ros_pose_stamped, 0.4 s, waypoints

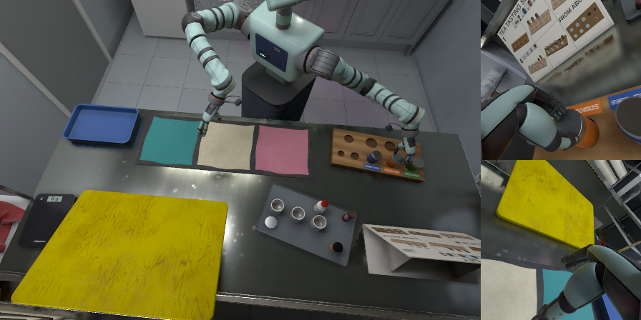R 557 59 194, 0 0 -100, 100 0 0, 81, tips 13 -10 103, 18 89 104, 3 90 105. L 49 723 85, 1 2 -100, -45 -89 -2, 28, tips 13 -19 105, 18 -60 105, 3 -58 105. Base. Camera 906 530 1055, -33 -29 -90, -68 73 1
right_pose: {position: {x: 0.5571, y: 0.0588, z: 0.1942}, orientation: {x: -0.707, y: -0.707, z: 0.000, w: 0.001}}
right_gripper: {position: 0.0806}
right_thumb: {thumb_x: 0.0126, thumb_y: -0.0103, thumb_z: 0.1033}
right_index: {index_x: 0.0178, index_y: 0.0890, index_z: 0.1043}
right_middle: {middle_x: 0.0034, middle_y: 0.0896, middle_z: 0.1053}
left_pose: {position: {x: 0.0486, y: 0.7227, z: 0.0848}, orientation: {x: -0.973, y: 0.231, z: -0.001, w: 0.011}}
left_gripper: {position: 0.0282}
left_thumb: {thumb_x: 0.0126, thumb_y: -0.0185, thumb_z: 0.1046}
left_index: {index_x: 0.0178, index_y: -0.0602, index_z: 0.1055}
left_middle: {middle_x: 0.0033, middle_y: -0.0584, middle_z: 0.1054}
base: {forward: 0.0000, left: 0.0000, turn_left: 0.000}

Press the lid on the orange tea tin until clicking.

right_pose: {position: {x: 0.5572, y: 0.0639, z: 0.1942}, orientation: {x: -0.707, y: -0.707, z: 0.002, w: 0.000}}
left_pose: {position: {x: 0.0567, y: 0.7241, z: 0.1150}, orientation: {x: -0.972, y: 0.233, z: 0.001, w: -0.001}}
left_gripper: {position: 0.0761}
left_thumb: {thumb_x: 0.0125, thumb_y: 0.0020, thumb_z: 0.1041}
left_index: {index_x: 0.0176, index_y: -0.0814, index_z: 0.1050}
left_middle: {middle_x: 0.0033, middle_y: -0.0880, middle_z: 0.1042}
